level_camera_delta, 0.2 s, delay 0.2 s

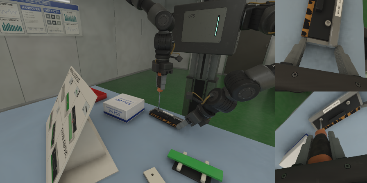R 115 226 659, 0 100 0, 40 0 -92, 29. L 212 374 549, -42 79 45, 73 0 68, 58. Base. Camera 392, 0 36 93, 100 0 0

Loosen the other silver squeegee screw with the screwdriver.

R499500498500609500471 L500500500500500500490
